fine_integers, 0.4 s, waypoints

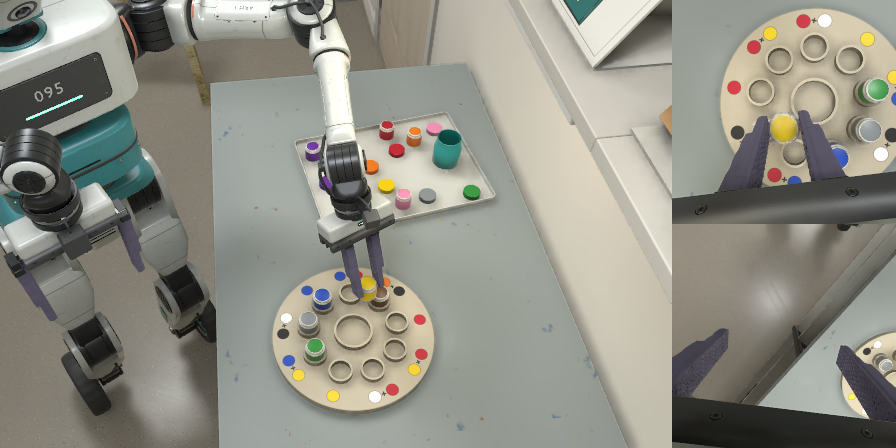R 466 -100 313, 0 0 -100, 0 100 0, 128. L 616 313 111, 34 -4 -94, -11 -99 0, 35. Camera 1108 -157 1123, -49 39 -78, 62 79 1
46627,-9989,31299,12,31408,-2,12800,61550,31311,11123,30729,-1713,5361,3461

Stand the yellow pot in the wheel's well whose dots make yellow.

46622,-9986,31318,35,31414,14,12800,68532,20120,10669,30709,-1717,5429,2965
